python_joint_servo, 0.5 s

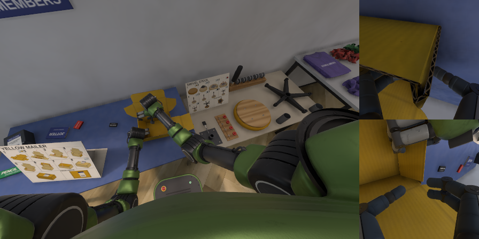R joints -32 25 73 -9 -90 -62, 579 142 129, 12 60 -79, -16 80 58, 35, tips 0 -32 131, 12 21 131, -12 21 131. L joints -10 -6 95 -31 -71 -65, 526 173 28, 45 -26 -85, 6 96 -26, 39, tips 0 30 130, 12 -26 131, -12 -26 131. Torso joints 695. Base. Camera 98 -13 903, 48 -10 -87, -20 -98 0
right.servo_j([-0.555, 0.445, 1.275, -0.148, -1.578, -1.077])
right.gripper.move(0.035)
right.move_thumb(0.000, -0.032, 0.131)
right.move_index(0.012, 0.021, 0.131)
right.move_middle(-0.012, 0.021, 0.131)
left.servo_j([-0.171, -0.097, 1.654, -0.533, -1.240, -1.135])
left.gripper.move(0.039)
left.move_thumb(0.000, 0.030, 0.130)
left.move_index(0.012, -0.026, 0.131)
left.move_middle(-0.012, -0.026, 0.131)
torso.move(0.695)
base.move(0.000, 0.000, 0.000)

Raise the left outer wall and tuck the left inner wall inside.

right.servo_j([-0.319, 0.329, 1.438, -0.113, -1.678, -1.323])
right.gripper.move(0.042)
right.move_thumb(0.000, -0.030, 0.129)
right.move_index(0.012, 0.029, 0.131)
right.move_middle(-0.012, 0.028, 0.130)
left.servo_j([-0.143, -0.013, 1.819, -0.401, -1.535, -1.332])
left.gripper.move(0.069)
left.move_thumb(0.000, 0.044, 0.143)
left.move_index(0.012, -0.043, 0.144)
left.move_middle(-0.012, -0.042, 0.144)
